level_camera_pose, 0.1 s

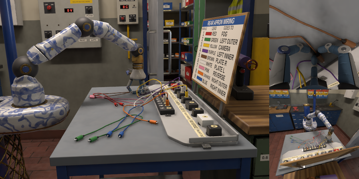R 11 354 1423, -1 100 0, 98 1 19, 23, tips 0 -20 132, 17 10 132, -17 10 132. Base. Camera 1203, -1 22 97, 100 3 0
R503588606499600500598501519023t500500500i500500500m500500500 B500500500

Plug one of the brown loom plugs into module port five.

R503589606499600500598501519017t500504501i496498501m503498501
